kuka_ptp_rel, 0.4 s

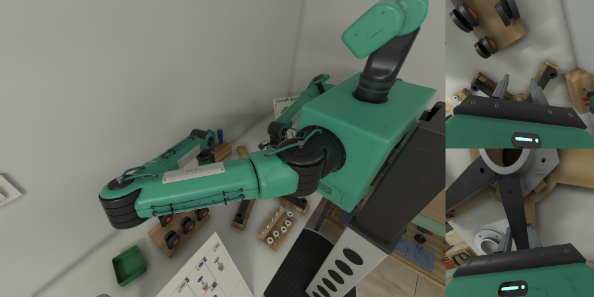R joints 70 34 -108 122 -110 73 10, 348 -92 61, -17 3 -98, 97 -14 -17, 31. L joints 85 62 -104 124 78 -77 123, 453 284 167, 0 0 -100, 86 -51 0, 46. Torso joints 689. Base. Camera -90 595 852, 61 -46 -65, -64 -77 -5

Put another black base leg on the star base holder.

R: PTP_REL {A1 0.00, A2 0.26, A3 -0.04, A4 0.04, A5 -0.04, A6 -0.07, A7 -0.21}
R: GRIP(0.0)
